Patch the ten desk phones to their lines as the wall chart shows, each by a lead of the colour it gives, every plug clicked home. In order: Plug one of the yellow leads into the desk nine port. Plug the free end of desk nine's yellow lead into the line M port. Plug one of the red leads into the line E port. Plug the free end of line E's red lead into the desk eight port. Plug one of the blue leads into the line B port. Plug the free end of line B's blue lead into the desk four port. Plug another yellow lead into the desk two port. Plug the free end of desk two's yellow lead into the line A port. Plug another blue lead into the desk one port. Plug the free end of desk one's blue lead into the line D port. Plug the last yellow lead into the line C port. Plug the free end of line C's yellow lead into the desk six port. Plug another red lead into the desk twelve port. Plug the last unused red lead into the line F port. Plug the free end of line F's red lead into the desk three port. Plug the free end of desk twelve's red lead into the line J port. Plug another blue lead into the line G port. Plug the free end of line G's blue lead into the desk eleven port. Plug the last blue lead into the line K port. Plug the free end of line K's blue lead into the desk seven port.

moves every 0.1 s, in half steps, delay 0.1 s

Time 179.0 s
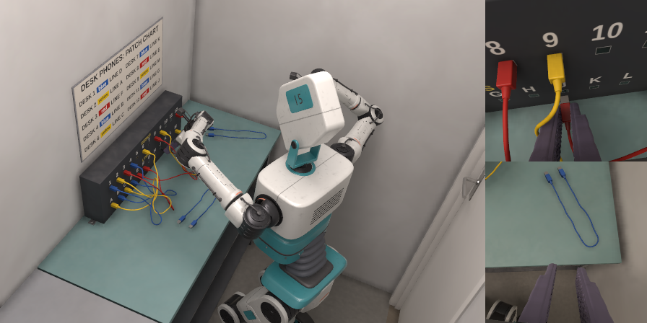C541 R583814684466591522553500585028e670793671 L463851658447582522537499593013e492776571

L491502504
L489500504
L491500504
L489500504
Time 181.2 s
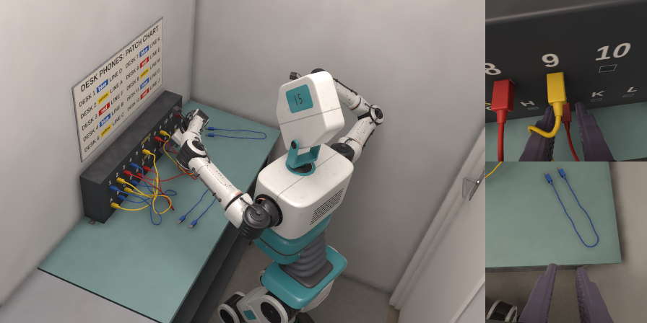C541 R583814685466591522553500585028e669793671 L459851660447582522537499593028e492779572

R457522512503490505500 L524462490e502466490
R435534521505484507500 L537442485e505450485
R416544525504480511500 L548426480
R401550528504478513500 L555414478
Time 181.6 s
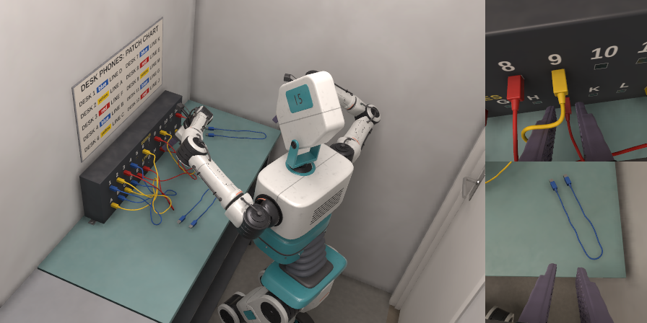C541 R572820688460589520545500589028e664795674 L465841657447582522537499593028e493769568

R395552531506476513500 L552408473
R393554531506476513500 L532418457498504498500
R393554531505476515500 L510436435496510497500e478450431
R391554531505476515500 L494462411497516495500
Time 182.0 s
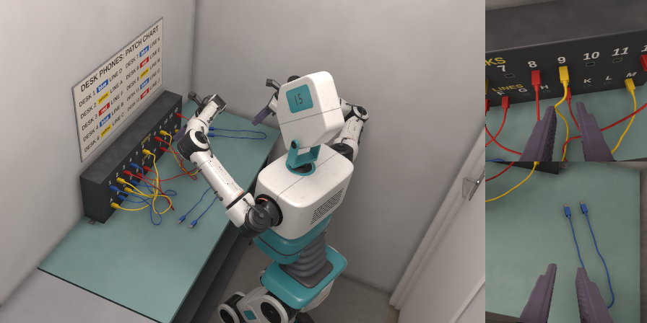C541 R549832695449585514528501596028e652802679 L474823649448582524540499592028e491758558

R391552531505476515500 L489482396497518493500
R391554531503476515500e429532509 L486492388495520493500
R395552529503476517500e430530505 L486494388493520493500
R408546526503480515500 L486496388493520493500
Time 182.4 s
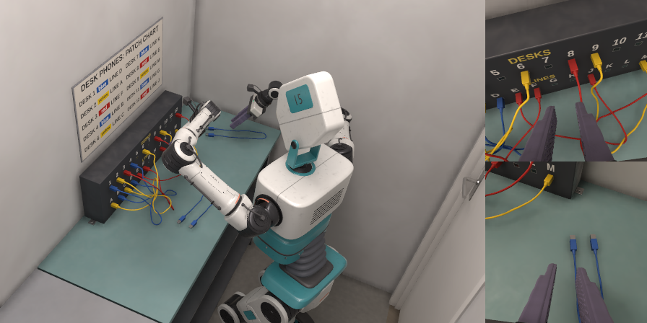C541 R525844701439579505509501600028e636809681 L472819626455584529552499585028e480756531

R425538523502484513500 L487496386493520493500e477520372
R444526516501488508500 L487494386493520493500e487526373
R463518512501492506500 L489494386493520495500e497538375
R480508507501496504500 L487494386493520495500e504548379
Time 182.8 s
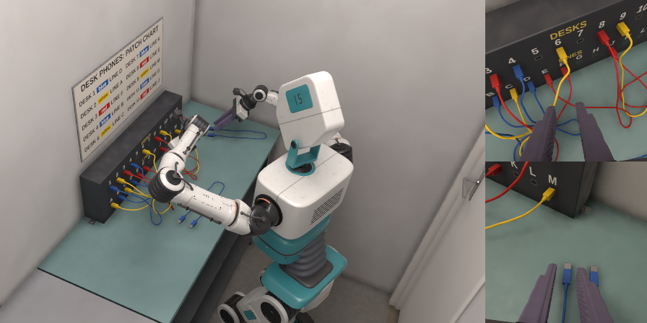C541 R510852705433574498497501600028e624814680 L469817602463587533565499576028e477762503

L487496386493520495500
L487494386493520495500
L486494388493520495500
L488496402492518497500
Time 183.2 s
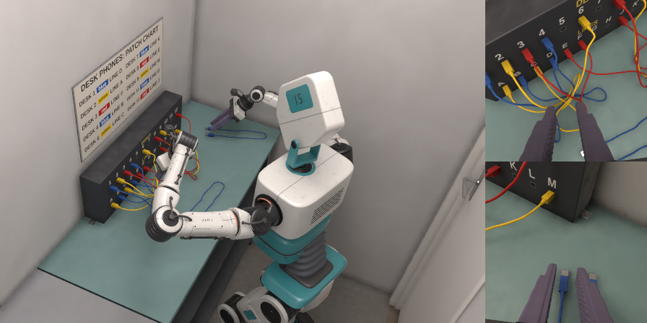C541 R509852706432573497496500600028e624814680 L466815577471589535576499565028e481777479

L491498419492514497500
L493498440494510497500
L494498458496506497500
L496498479
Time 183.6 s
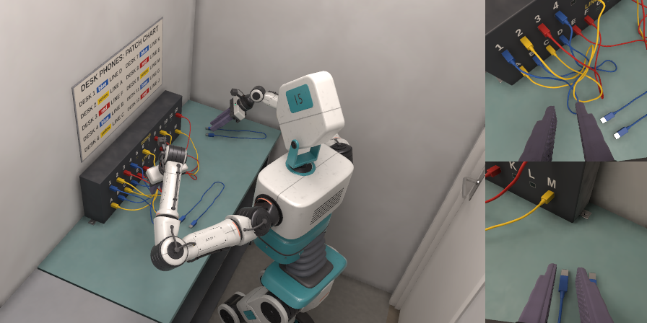C541 R509852706432573497496500600028e624814680 L464815561477591534582499557028e485786470

L499500494
hold
hold
R500518500
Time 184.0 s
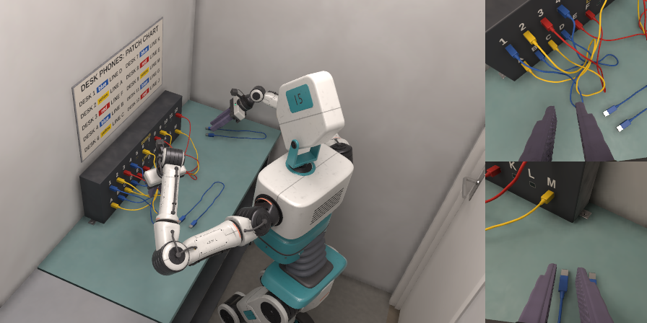C541 R509852706432573497496500600028e624814680 L464814559477591534582499557028e485786469

R500536500500498500500
R500544500
R500540502
R500530500
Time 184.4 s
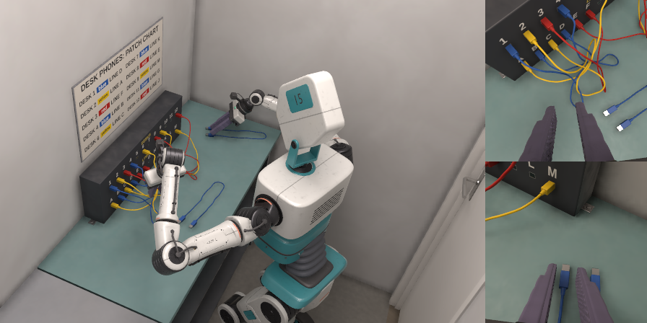C541 R509860706432573497495500600028e624817679 L464815559477591534582500557028e485786469

R500520500
R500510500
R500504500
hold
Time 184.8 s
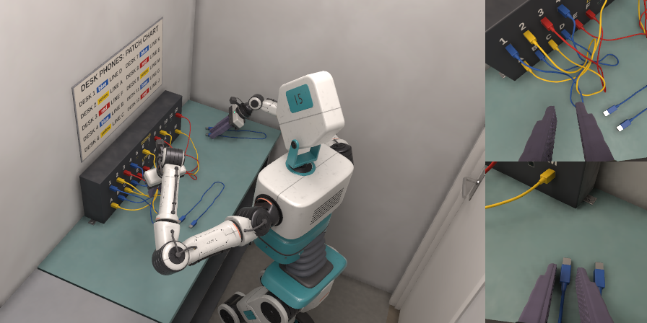C541 R509863706432573497496500600028e624819679 L464815559477591534582500557028e485786469

R500500500500500500472
hold
hold
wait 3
R500502498
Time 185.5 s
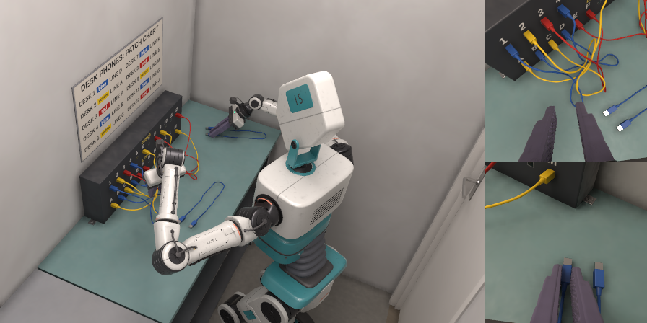C541 R509863706432573497496500600013e624819679 L464815559477591534582499557028e485786469

hold
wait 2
R500478500
R499452496
R491424482500502500500
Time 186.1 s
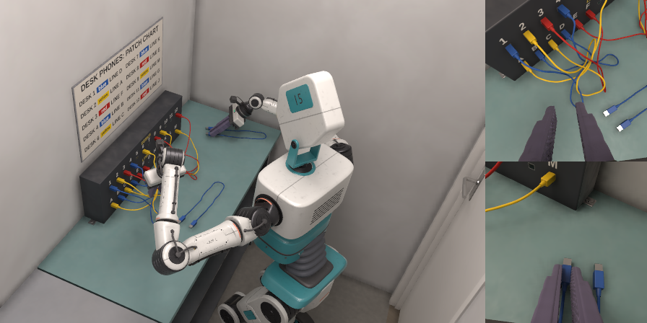C541 R509860706432573497496500600013e624818679 L464815559477591534582500557028e485786469

R482410464500506500500
R475404449500508500500
R469406435500510500500e479460506
R463412424500512500500e467458504
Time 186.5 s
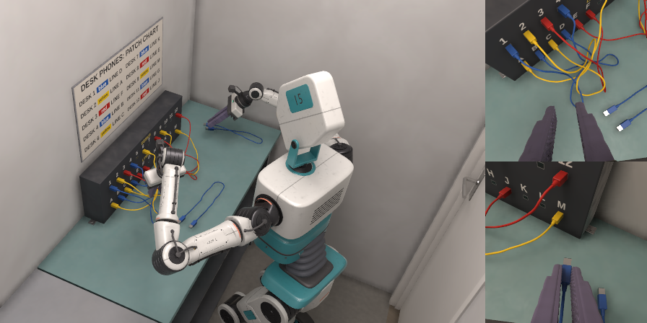C541 R504838695432573501502500600013e621809681 L464815559477591534582500557028e485786469

R460422417500512500500e453460499
R456450406500514500500
R452476398500516500500
R449490393500516500500
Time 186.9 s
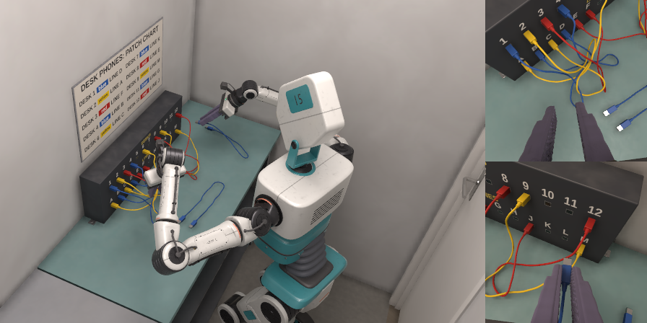C541 R495827678432573508511500599013e613803681 L464815559477591534582500557028e485786470

R447494391500516500500
R449496391500518500500
R449496391498518500500e407480454
R449494391500516500500e405474444
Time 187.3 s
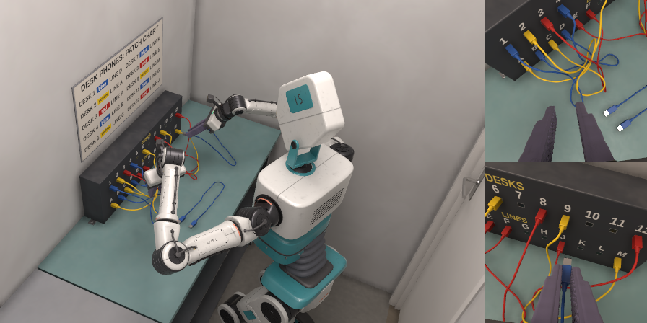C541 R482825651435574518526500597013e589800672 L464815559477591534582500557028e485786470

R451500393500516500500e406478434
R454522410500514500500
R453548436500512502500
R443572477
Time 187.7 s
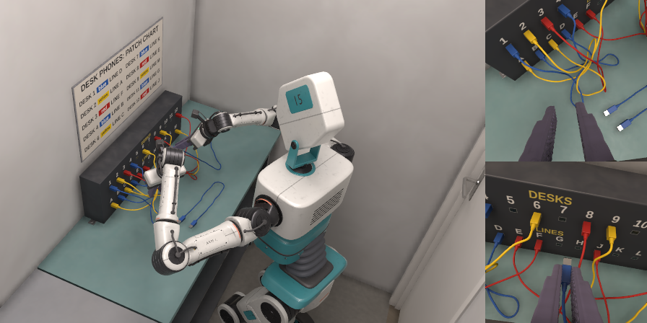C541 R471830632437574526537499593013e572798658 L464815559477591534582500557028e485786470

R433584512
R436580527
R447568525
R460548519
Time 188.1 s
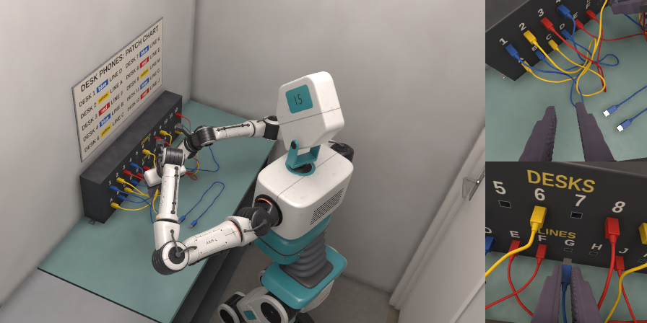C541 R458847635437574526537499593013e567806651 L464815559477591534582500557028e485786470

R473532513
R489518506
R497506504500500500500
hold
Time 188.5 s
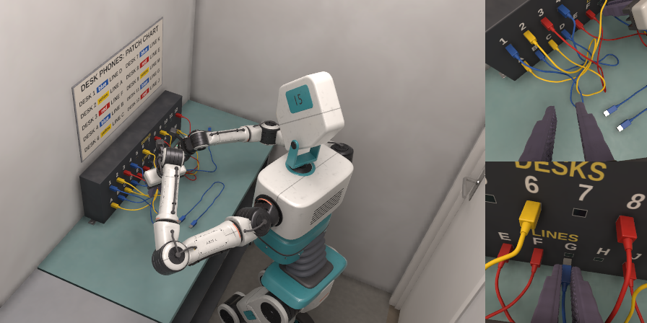C541 R454851637437573526537499593013e566809649 L464815559477591534582500557028e485786470

hold
hold
R498498502
R493496503
R491496502
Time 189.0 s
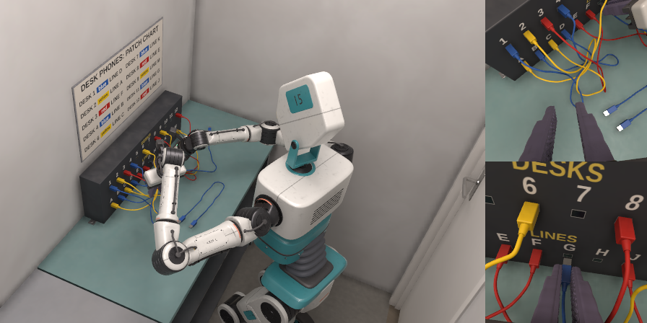C541 R454851637437573526537499593013e565808648 L464815559477591534582500557028e485786470

R491498502e495490495
R489500504
R489500506
R487500506
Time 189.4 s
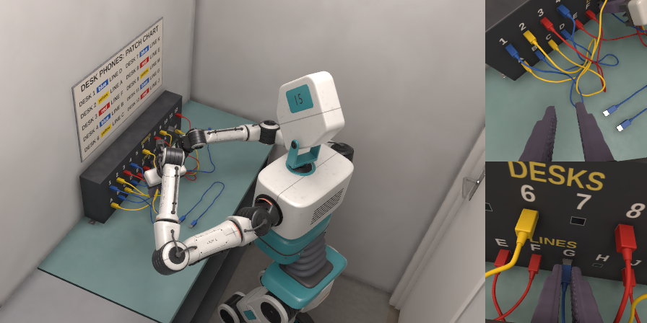C541 R452851638438574526537499593013e564807647 L464814559477591534582500557028e485786470

R485500505
R487500506
R482500507
R480500509
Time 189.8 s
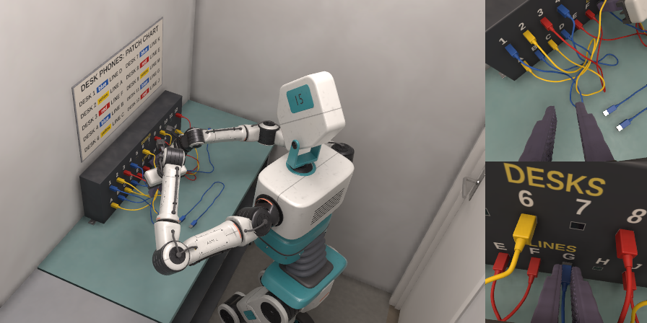C541 R451851638438574525537499593013e563806645 L464814559477591534582500557028e485786470

R480500509
R480500509
R478500510
hold
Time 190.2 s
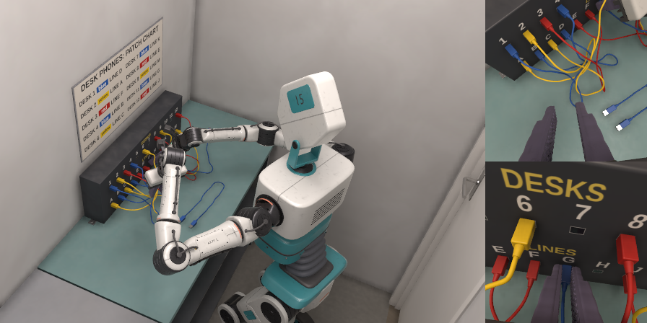C541 R450851638439575525537499593013e562806644 L464814559477591534582500557028e485786470

R496504501500500500500
hold
hold
hold
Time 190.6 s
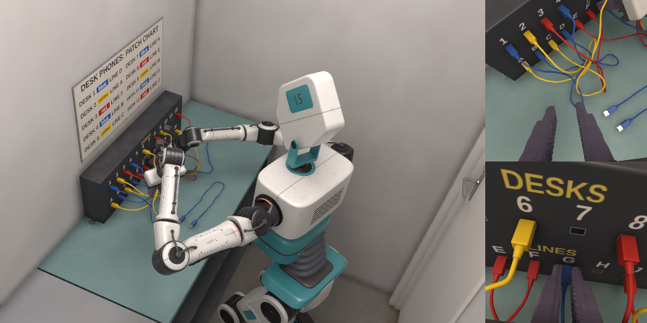C541 R450851638440576525538499593013e562806644 L464814559477591534582500557028e485786470

hold
hold
R498502500500500500500
hold
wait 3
